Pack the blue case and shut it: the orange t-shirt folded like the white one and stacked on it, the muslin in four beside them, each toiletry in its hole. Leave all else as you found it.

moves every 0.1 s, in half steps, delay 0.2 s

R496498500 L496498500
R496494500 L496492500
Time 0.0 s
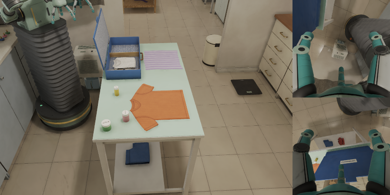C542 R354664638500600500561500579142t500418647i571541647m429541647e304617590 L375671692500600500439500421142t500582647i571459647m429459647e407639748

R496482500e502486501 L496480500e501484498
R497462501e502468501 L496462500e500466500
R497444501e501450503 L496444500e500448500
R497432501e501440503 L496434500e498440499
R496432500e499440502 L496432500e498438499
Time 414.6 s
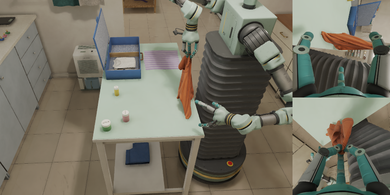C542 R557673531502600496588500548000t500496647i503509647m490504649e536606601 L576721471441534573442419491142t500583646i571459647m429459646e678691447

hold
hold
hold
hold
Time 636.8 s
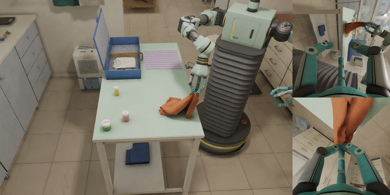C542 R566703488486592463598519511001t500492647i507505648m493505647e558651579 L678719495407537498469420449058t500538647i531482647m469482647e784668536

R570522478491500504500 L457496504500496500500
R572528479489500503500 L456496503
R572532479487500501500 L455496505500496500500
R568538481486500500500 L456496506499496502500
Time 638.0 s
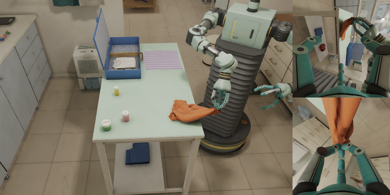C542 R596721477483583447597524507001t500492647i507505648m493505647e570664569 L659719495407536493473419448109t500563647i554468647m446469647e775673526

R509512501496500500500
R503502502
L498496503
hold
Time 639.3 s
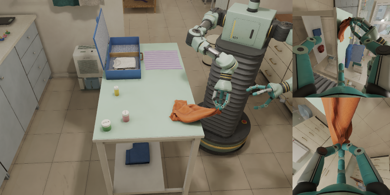C542 R596720478483583447597525507001t500492647i507505648m493505647e569664570 L647719496407536491474419447109t500563647i554468647m446469647e765671518

R447450524512500500500 L415496501500496500500
R445454524512500500500 L412496502500496500500
R442458525510500499500 L411496503
R439462526510502499500 L411498503
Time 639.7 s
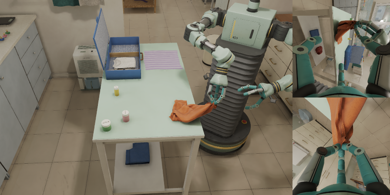C542 R589713481483586452597524508001t500492647i507505648m493505647e566658572 L634719495407535490475419447109t500563647i554468647m446469647e753668509

R439464526508500498500 L412498502500498500500
R437468525508500498500 L414496503499496502500
R439472523 L418496503
R440474524506500499500 L422496503
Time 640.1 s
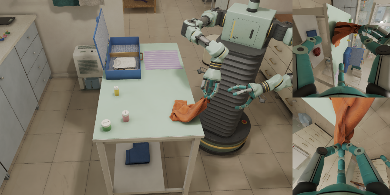C542 R579707485483589457597523509001t500492647i507505648m493505647e562653576 L620719495407535489476419447109t500563647i554468647m446469647e737666503

R444478522504500498500 L430496503
R447482521504500498500 L435496502500498500500
R452486517504500498500 L444496503
R460490515 L451496503
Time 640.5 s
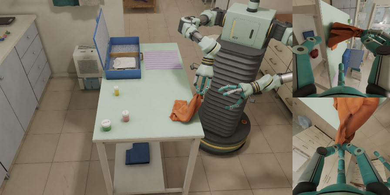C542 R569703488484590460597521510001t500492647i507505648m493505647e558651580 L607719495407534488477419446109t500563647i554468647m446469647e724665500

R472492511 L467498503
hold
hold
L501496503
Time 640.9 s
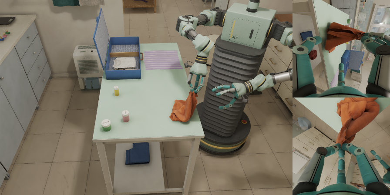C542 R562702490485591462597520510001t500492647i507505648m493505647e555650582 L598719495407534487477419446109t500563647i554468647m446469647e715665499

hold
hold
hold
L491500499499500502500t500503500i503499500m497498500
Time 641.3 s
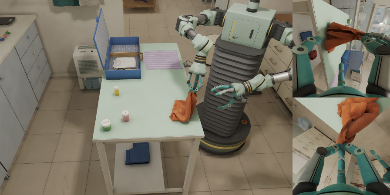C542 R562701491485591462597520510001t500492647i507505648m493505647e555650582 L598719495407534487477419446109t500563647i554468647m446469647e715665499

L483502497498500503500t500511500i510494500m490494500
R501496503 L474504493499500506500t500512500i511494500m489494500
L468506492497500508500
R500496504 L462508488499502509500
R500494504 L460508489499502509500
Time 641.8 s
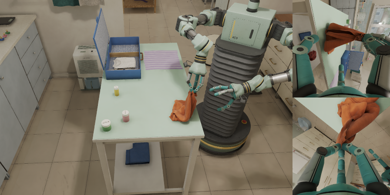C542 R562701491485591462597520510001t500492647i507505648m493505647e555650582 L596719494406533487479418447128t500572647i562464647m438464647e713667499

L455508489498502511500
R498494503 L453508489497502512500
L448508489497502512500
L446508488499502513500
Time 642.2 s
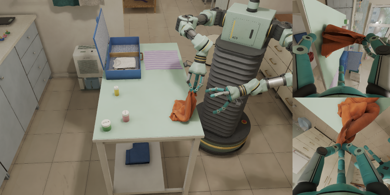C542 R562701491485591462597520510001t500492647i507505648m493505647e555650583 L589721492405528488482417447135t500576647i565462647m435462647e710675499

L443506490499502513500
R500494504 L443506490499502513500
L440504491498502511500
R498494503 L440502491499504506500
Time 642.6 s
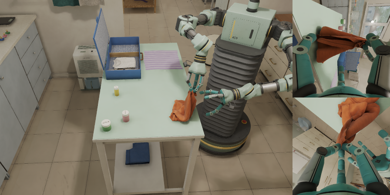C542 R561701491485591462597520510001t500492647i507505648m493505647e555650583 L580722490403521489487415448135t500576647i565462647m435462647e704687502

L439500492500504504500
R499494502 L439500492500504504500
L439500495500504504500
R501494503 L441500496500504504500
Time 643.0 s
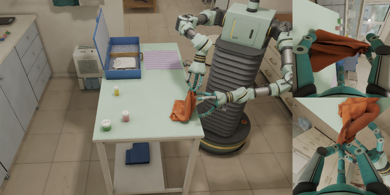C542 R561700491485591462597520510001t500492647i507505648m493505647e555649583 L570723488402517491490414449135t500576647i565462647m435462647e696698506

L444500498499504502500
L448500500499506502500
R501496503 L450500504
R501494503 L453498508500506500500
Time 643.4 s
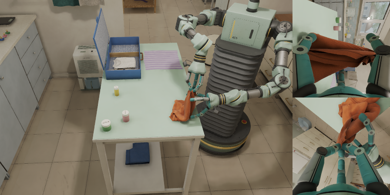C542 R561700491485591462597520510001t500492647i507505648m493505647e555649583 L560724487401514494490414449135t500576647i565462647m435462647e685706512

L457496509500504500500
R501494503 L461496509500504500500
L466496509500504500500
R501496503 L472496511500504500500
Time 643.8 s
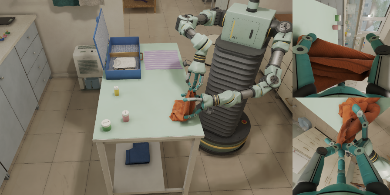C542 R560700491485591462597520510001t500492647i507505648m493505647e555649583 L552725487401514497489414450135t500576647i565462647m435462647e675707517

L482496510
hold
hold
hold
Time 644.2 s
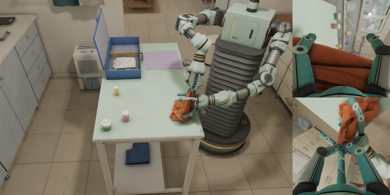C542 R560700491485591462597520510001t500492647i507505648m493505647e555649583 L546725488401514500488414450135t500576647i565462647m435462647e667706520

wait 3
R503496502 L507494504
hold
R506496501 L508494503
hold
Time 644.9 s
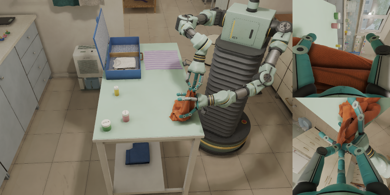C542 R560700491485591462597520510001t500492647i507505648m493505647e555649583 L546725489401514500488414450135t500576647i565462647m435462647e667706521

hold
hold
Lt500497500i499501500m502501500
Lt500495500i497502500m504502500
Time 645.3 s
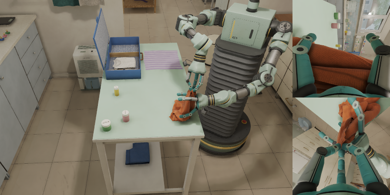C542 R561699491485591462597520510001t500492647i507505648m493505647e555649583 L546725488401514500488414450133t500574647i565463647m436463647e668706520

L504494505t500495500i497502500
Li497502500m504502500
Lt500498500i497502500m503502500
L502496504i497502500m503502500
Lt500498500i497502500m503502500
Lt500497500i497502500m504502500
Li497502500
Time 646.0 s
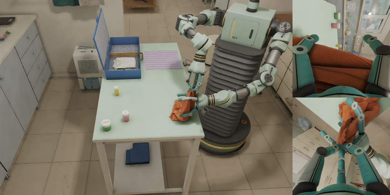C542 R561699491485591462597520510001t500492647i507505648m493505647e555649582 L546725489401514500488414450122t500569647i560466647m441466647e668706520

Lt500497500i497502500m504502500
Lt500497500i497502500m504502500
Lt500497500i497502500m504502500
Lt500497500i496502500m504502500
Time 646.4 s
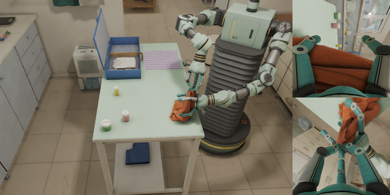C542 R561700491485591462597520510001t500492647i507505648m493505647e555649582 L546725489401514500488414450113t500565647i556468647m446468647e667706520

Lt500497500m504502500
Lt500497500i496502500m504502500
Lt500497500i496502500m504503500
Lt500497500m504503500
Lt500496500i496502500m504503500
Lt500496500i496502500m504502500
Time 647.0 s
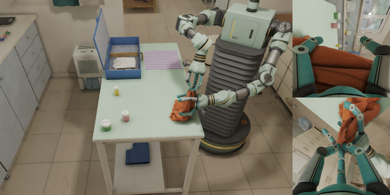C542 R561700491485591462597520510001t500492647i507505648m493505647e555649582 L546725489401514500488414450100t500560647i551471647m452472647e667706520

Lt500496500i496502500m504502500
Lt500497500i496502500m504502500
Lt500497500i496502500m504502500
Lt500497500i496502500m504502500
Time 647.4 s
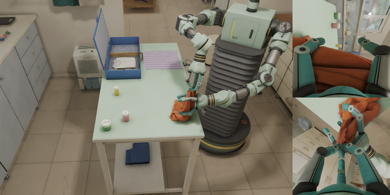C542 R561700491485591462597520510001t500492647i507505648m493505647e555649582 L546725489401514500488414450090t500555647i546473647m456475647e667706520

Lt500496500i496502500m504503500
Lt500496500i496502500m504503500
Lt500495500i496503500m504503500
Lt500495500i496503500m505502500
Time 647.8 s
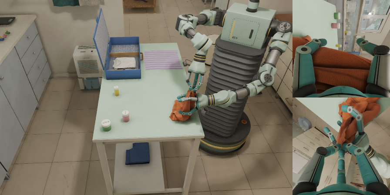C542 R561700491485591462597520510001t500492647i507505648m493505647e555649582 L546725489401514500488414450081t500552647i542476647m461477647e667706520

Lt500495500i496503500m505502500
Lt500495500i495502500m505502500
Lt500495500i495502500m505503500
Lt500495500i495503500m505503500
